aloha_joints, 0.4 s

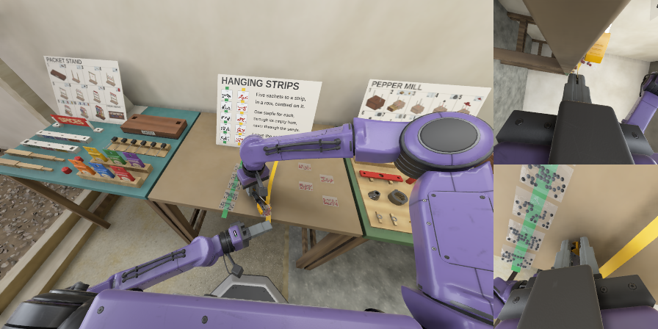R joints 116 12 60 98 -45 -76 65, 446 6 780, 0 0 -100, 50 -87 0, 17. L joints -2 46 125 131 -63 -1 -3, 324 -49 763, 42 -91 0, 0 0 100, 2. Torso joints 595. Base. Camera 127 5 1306, 64 4 -76, 7 -100 0
[-0.029, 0.796, 2.185, 2.282, -1.103, -0.024, -0.058, 0.02, 2.019, 0.211, 1.047, 1.718, -0.782, -1.328, 1.143, 0.18, 0.595, 0.000, 0.000, 0.000]

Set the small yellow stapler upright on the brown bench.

[-0.028, 0.797, 2.182, 2.282, -1.101, -0.029, -0.056, 0.00, 2.007, 0.167, 1.061, 1.628, -0.742, -1.363, 1.111, 0.12, 0.595, 0.000, 0.000, 0.000]
